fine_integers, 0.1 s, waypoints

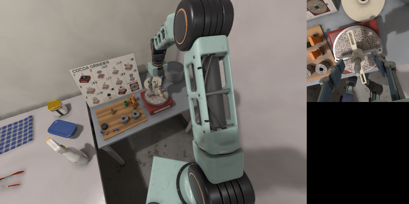R 546 219 180, 0 0 -100, 59 -81 0, 75. Base. Camera -8 148 769, 58 10 -81, 17 -99 0
54627,21905,18047,-29845,-9698,-24,7536,0,0,0

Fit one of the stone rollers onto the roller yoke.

54084,22359,26141,-28248,-12329,-470,7533,0,0,0
